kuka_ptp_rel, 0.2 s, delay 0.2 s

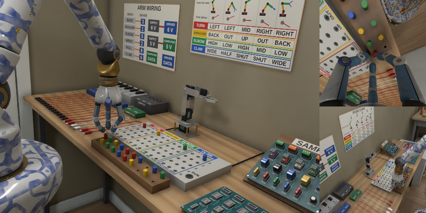R joints -25 26 -5 116 3 37 -102, 445 146 37, 1 0 -100, -51 86 0, 22, tips 0 -19 147, 16 9 147, -17 10 147. Torso joints 502. Base. Camera -33 -687 415, 62 73 -29, 78 -63 7

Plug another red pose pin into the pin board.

PTP_REL {A1 -0.38, A2 0.15, A3 -0.23, A4 -0.19, A5 -0.06, A6 0.17, A7 0.80}
GRIP(22.1)
